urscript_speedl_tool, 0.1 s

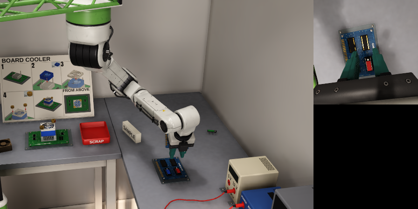R 126 970 1498, -9 93 37, 97 0 24, 32. Base. Camera 1047, 2 45 89, 100 -5 0

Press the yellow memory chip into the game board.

speedl(in_tool([0.224, 0.005, 0.079, -0.01, 0.05, 0.00]), a=5)
rq_move(169)
set_base([0.000, 0.000, 0.00])
